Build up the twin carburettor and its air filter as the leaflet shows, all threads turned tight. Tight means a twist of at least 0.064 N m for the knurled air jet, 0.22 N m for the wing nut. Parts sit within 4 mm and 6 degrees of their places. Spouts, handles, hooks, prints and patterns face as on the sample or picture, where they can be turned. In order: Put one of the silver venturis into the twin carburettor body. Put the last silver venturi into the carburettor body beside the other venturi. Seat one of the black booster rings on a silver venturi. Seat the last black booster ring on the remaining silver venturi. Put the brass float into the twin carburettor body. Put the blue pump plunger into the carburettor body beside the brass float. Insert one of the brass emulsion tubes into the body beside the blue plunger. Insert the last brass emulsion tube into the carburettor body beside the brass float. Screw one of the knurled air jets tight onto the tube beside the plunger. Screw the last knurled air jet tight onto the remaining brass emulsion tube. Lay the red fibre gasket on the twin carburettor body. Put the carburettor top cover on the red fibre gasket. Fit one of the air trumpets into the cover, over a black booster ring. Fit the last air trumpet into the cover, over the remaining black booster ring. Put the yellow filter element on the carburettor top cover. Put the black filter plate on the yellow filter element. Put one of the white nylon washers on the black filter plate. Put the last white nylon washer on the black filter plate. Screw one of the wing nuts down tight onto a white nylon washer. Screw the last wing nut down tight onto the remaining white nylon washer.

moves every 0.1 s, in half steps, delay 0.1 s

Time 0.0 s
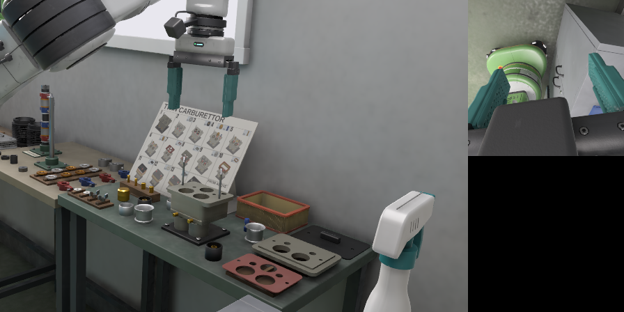C514 R488534462500600500594500465094e452499388

hold
R500494500
R500482500e500482500
R500466500e500466500
R500452500e500456500
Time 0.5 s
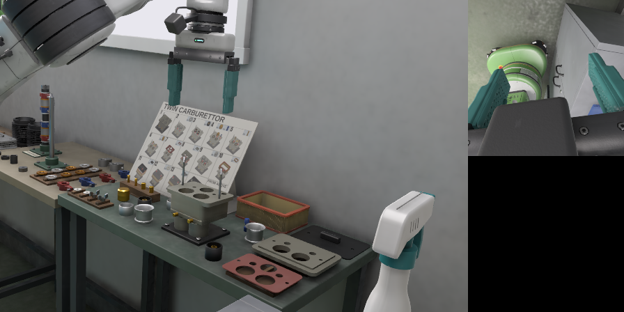C514 R488531462500600500594500465094e452498388

R500448500e499454503
R500452500e499456503
R500460500e500462500
R500462500e502462499
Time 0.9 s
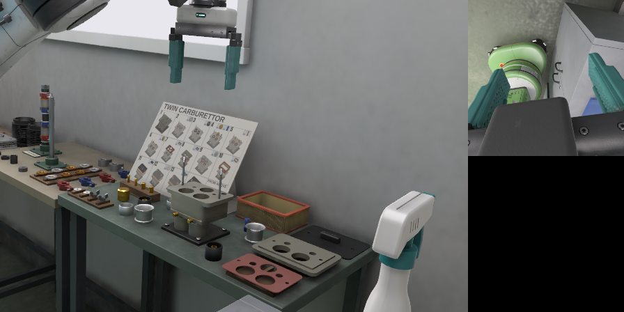C514 R488521462500600500594500465094e451488389

R500460500e499458498
R500458500e499458498
R499466498e501462497
R498480501e501474496
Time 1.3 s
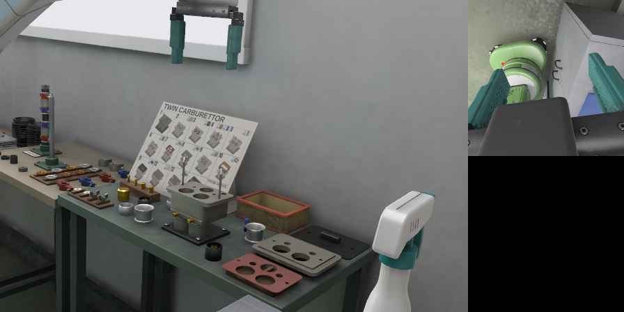C514 R488513462500600500594500465094e451480389

hold
R500500500
hold
hold
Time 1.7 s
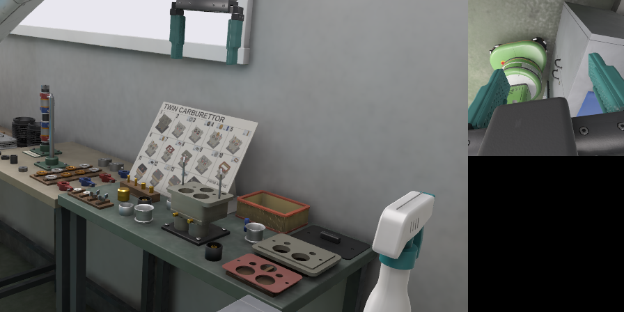C514 R488512462500600500594500465094e452477388

hold
B502500496
B509502487
B517503476
B525504465
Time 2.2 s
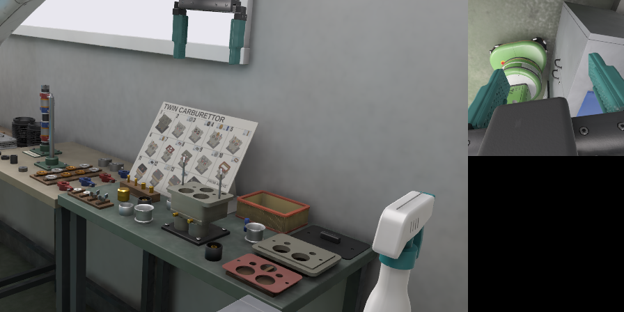C514 R491511461500600500593500463094e453477388

B531505455
B535506448
B538506445
B538505445
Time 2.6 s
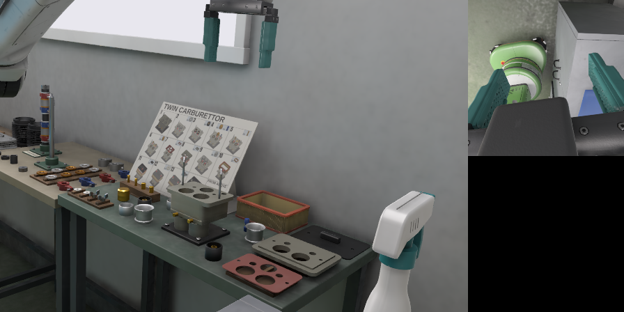C514 R505511456500600500588500452094e458477388

B536505448
B532505454
B526504462
B519503472
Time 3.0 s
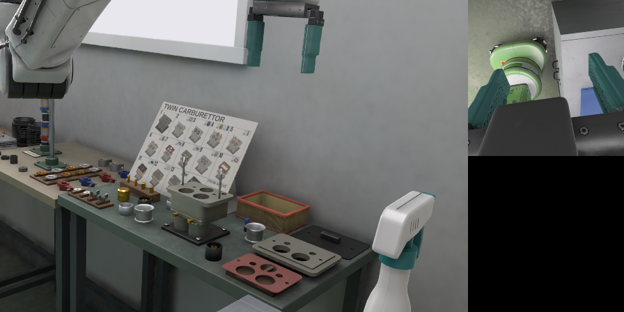C514 R523512446500600500578500437094e466477388

B510502484
hold
hold
hold
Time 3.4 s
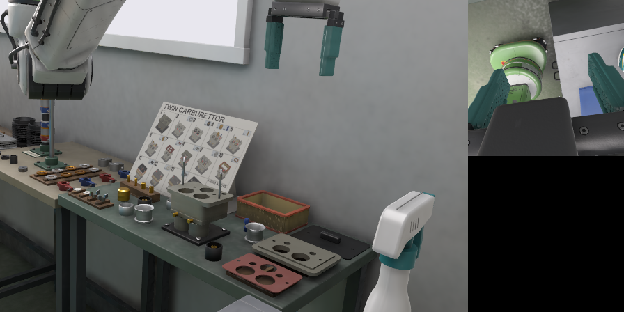C514 R527511443500600500575500434094e467477387

hold
R490512522500500500460
R480526548500498500460
R470538570500498500460
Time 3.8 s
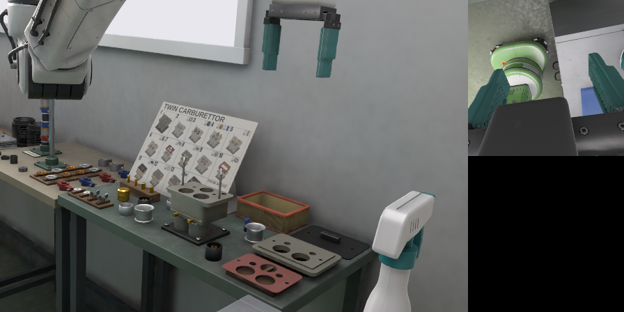C514 R526513446500600500575500434094e467477387

R463546581500496500500
R461550588500494500468e546522519
R459550590500492500500e554526525
R459548590502492499500e552516532
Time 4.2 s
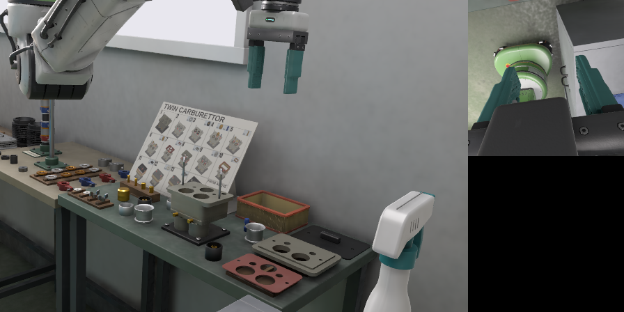C514 R518523463500600499578500437062e473478391

R459548590503492501500e560524538
R461550590503490501500e571538547
R461550590500490500500
R459548590500488500500
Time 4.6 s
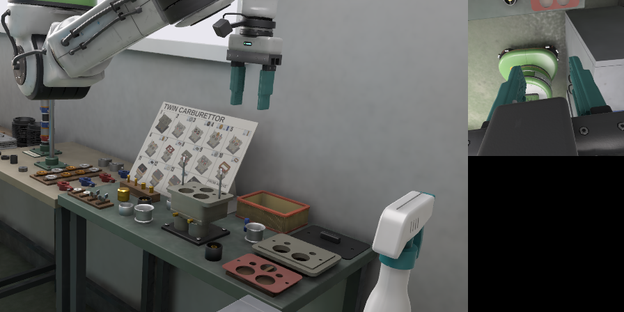C514 R510534483500600500582500442053e486484399

R461548588500488500500
R461550590502488499500
R461550590502488499500e551506582
R461550590502488499500e547506590
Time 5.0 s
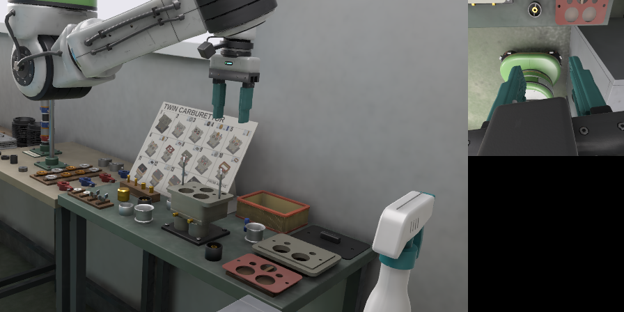C514 R501544502500600500586500450053e499486414

R461548588500488500500e546514594
R459548588501488502500e542518600
R459550590503488501500e536520600
R461550590502488499500
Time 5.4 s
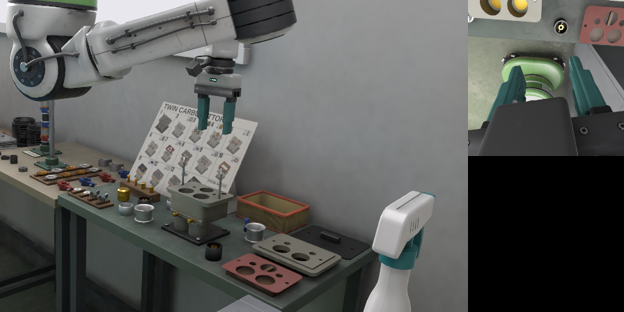C514 R492556523500600500591500458053e511489440

R461548590502490499500
R461548590502490499500
R461550590502490499500
R461550590500490500500e503534608
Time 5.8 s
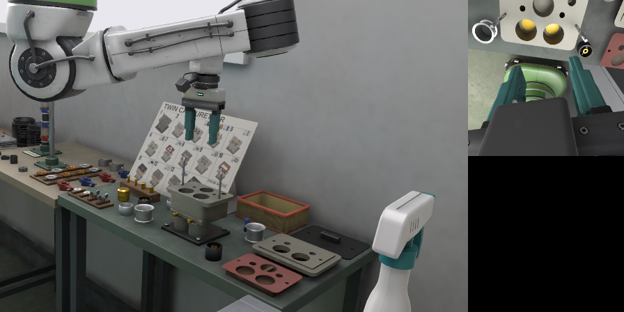C514 R485566540500600500594500465053e514494457

R462552587500492500500e495532604
R463558583502492499500e491540597
R464564580502492499500e487548592
R467570575e483550585
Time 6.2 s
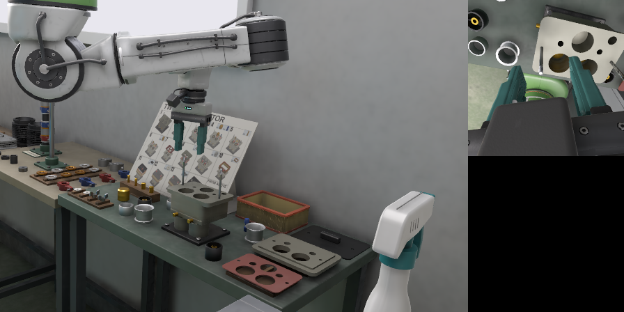C514 R477578558500600500596500470053e514502479

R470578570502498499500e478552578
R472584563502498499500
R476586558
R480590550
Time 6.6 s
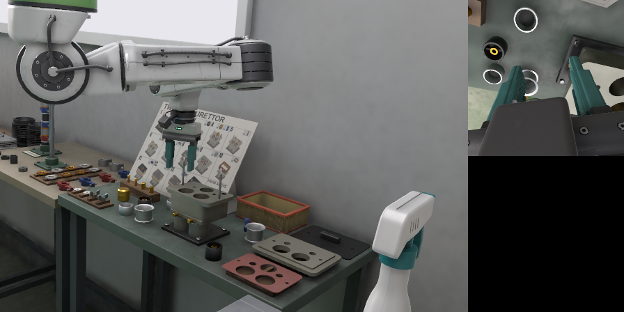C514 R470595572500600500596500473053e509513497

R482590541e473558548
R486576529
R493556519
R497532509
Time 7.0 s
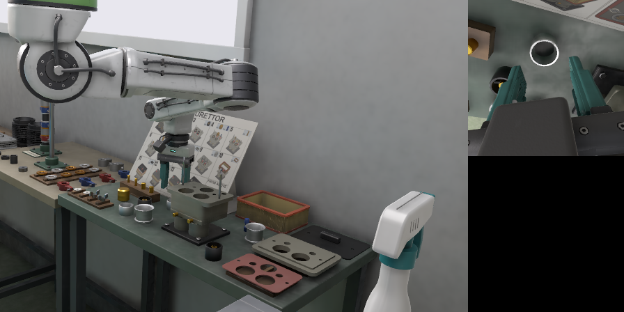C514 R467612580500600500596500473053e504526507

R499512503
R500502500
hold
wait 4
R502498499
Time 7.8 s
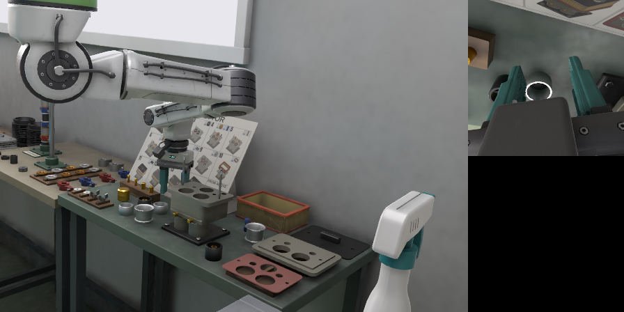C514 R466615581500600500596500473053e503529508

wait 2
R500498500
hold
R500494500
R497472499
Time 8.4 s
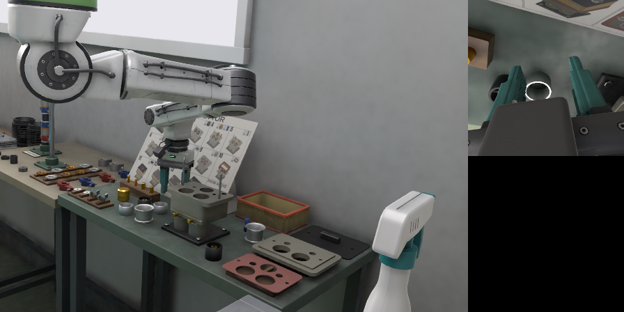C514 R467615581500600500596500473053e503529508

R495450497500494500500
R479458492500466500500e503468501
R464482486498436501500e496476508
R460496481498422501500e496486508
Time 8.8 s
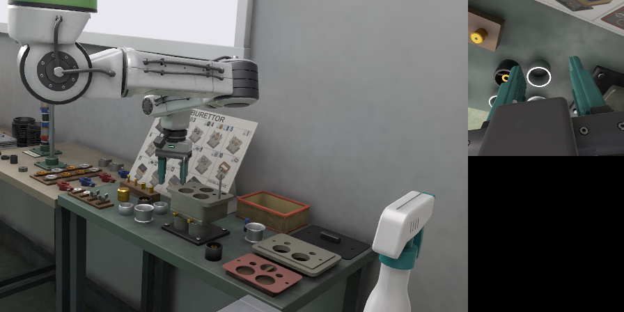C514 R464608580500600501599500489053e504524507

R470500478500420500500e499488503
R481508466500422500500e508494487
R494508460500428500500e512492479
R501530468500454500500e510510484
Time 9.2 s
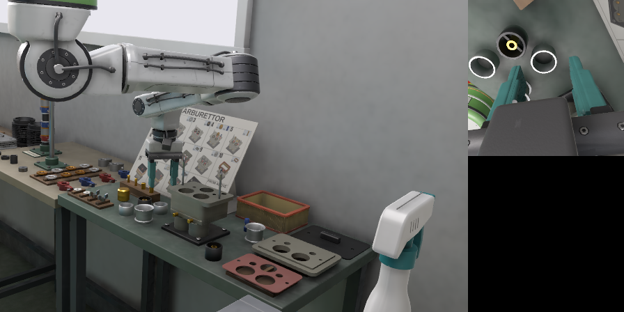C514 R458609573500600500587500550053e504521506

R500540487e501522496
R499534496
R501512502
hold
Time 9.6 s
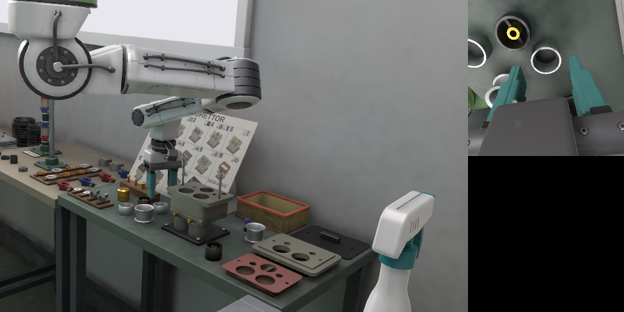C514 R459614572500600500583500556053e505524506

hold
hold
R499512498
R499526498
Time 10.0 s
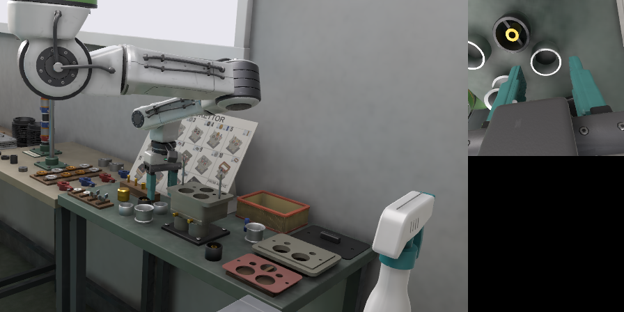C514 R459615572500600500583500556053e504525506

R500530500
R500524500
R499516498
hold
